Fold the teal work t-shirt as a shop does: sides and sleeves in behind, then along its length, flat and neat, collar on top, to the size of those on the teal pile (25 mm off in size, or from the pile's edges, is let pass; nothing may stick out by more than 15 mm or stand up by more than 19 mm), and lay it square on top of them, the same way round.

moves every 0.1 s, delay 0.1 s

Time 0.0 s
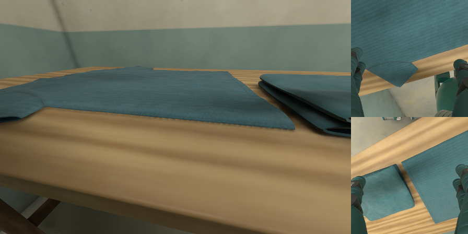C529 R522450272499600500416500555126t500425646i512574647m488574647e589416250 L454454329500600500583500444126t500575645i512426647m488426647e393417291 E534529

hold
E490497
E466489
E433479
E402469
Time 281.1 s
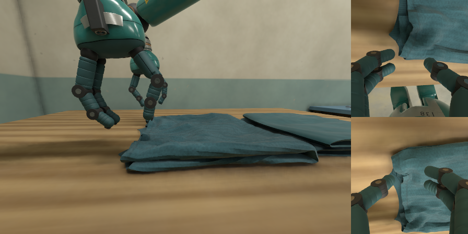C513 R478505345513599502599486509042t500470645i512529646m488529646e537430317 L480507292514599502599486509041t500530646i512471646m488471646e401456270 E478512

R490500501500501500500 L488500500 B495484506
R490500500500502500500 L487500500500501500500 B495484506
R490500500 L487500500500502500500 B495484506
R490500500500501500500 L488500501 B496484506
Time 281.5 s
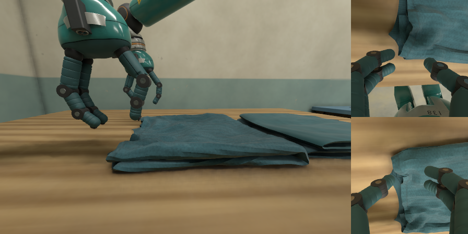C513 R473505345514599501599486507042t500470645i512529646m488529646e533431317 L475507292514599501599486507041t500530646i512471646m488471646e397456267 E478512

R491500500500501500500 L489500501500501500500 B496485506
R491500501500501500500 L489500501500501500500 B495486506
R491500501500501500500 L489500500500501500500e492497493 B495486506
R491500500500501500500 L489500499500501500500 B496487506
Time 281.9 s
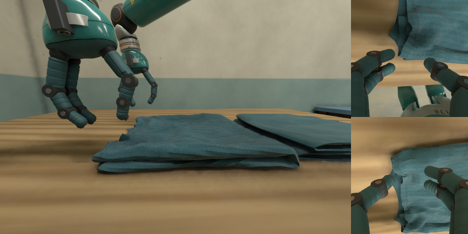C513 R469505345514599501599486506042t500470645i512529646m488529646e529433316 L470507292514599500599486505041t500530646i512471646m488471646e393457264 E478512

R493500501 L491500500500501500500 B497487505
R492500501500501500500 L491499501500501500500 B497488504
R493500500500501500500 L491500501500501500500 B496489504
R494500500 L492500500500501500500 B496490504
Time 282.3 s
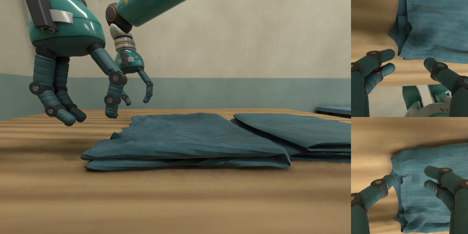C513 R466505346514599501599486504042t500470645i512529646m488529646e525434315 L465506292514599500599486504041t500530646i512471646m488471646e390455261 E478512

R494500499500501500500 L493500500 B497491504
R495500501 L494500501500501500500 B498492503
R496500501 L495500501 B498494503
R497500500 L496500501 B498495502
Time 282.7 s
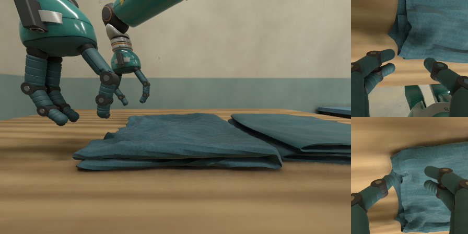C513 R463505346514599500599486503042t500470645i512529646m488529646e522435315 L462506292514599500599486502041t500530646i512471646m488471646e387456259 E478512

R497500499 L496500500 B499496502
R498500500 B499497501
R499501501500501500500
L500500500
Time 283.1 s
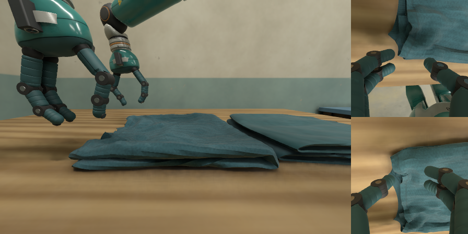C513 R462505346514599500599486503042t500470645i512529646m488529646e521435315 L461506292514599500599486502041t500530646i512471646m488471646e387456258 E478512

hold
hold
L500500500
hold
hold
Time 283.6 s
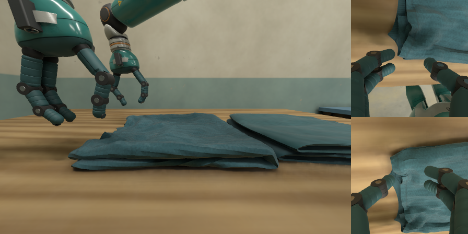C513 R462505346514599500599486502042t500470645i512529646m488529646e521435315 L461506292514599500599486502041t500530646i512471646m488471646e387456258 E478512

R499501499 L499501501
R498503499 L499503502
R498504498 L499504502
R498504498500500499500 L499504502
R498505498 L498505502500500499500
